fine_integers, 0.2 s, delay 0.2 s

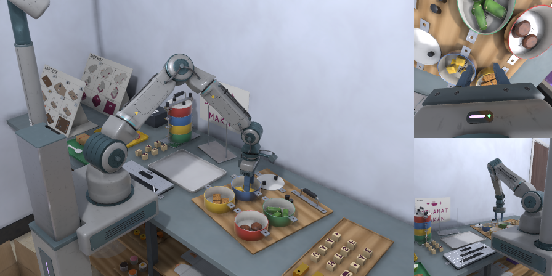R 523 -249 120, 0 0 -100, -93 -38 0, 49. Base. Camera -634 -1107 1091, 64 60 -47, 69 -73 1
52305,-24945,12005,-26054,17531,4,4889,0,0,0

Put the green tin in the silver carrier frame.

56404,-30999,11993,-23319,21056,-104,4889,-5,0,2
